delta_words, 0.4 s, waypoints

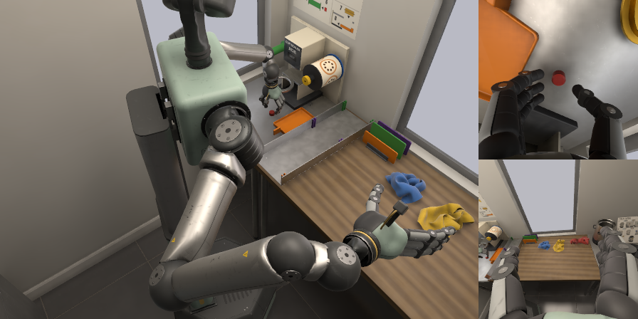R 304 644 414, 75 29 60, 62 3 -79, 126, tips 0 -75 145, 23 74 147, 0 74 147, -23 74 147. L 110 1265 1462, 4 100 9, -91 0 42, 45, tips 0 32 145, 23 -31 147, 0 -31 146, -23 -31 146. Base. Camera 1317, -3 75 66, 100 4 0

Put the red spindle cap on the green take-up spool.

R right 0 tipaway 0 L down 31 away 4 tipaway 0 close 25t500486500i500514500m500513500r500514500 B500500500
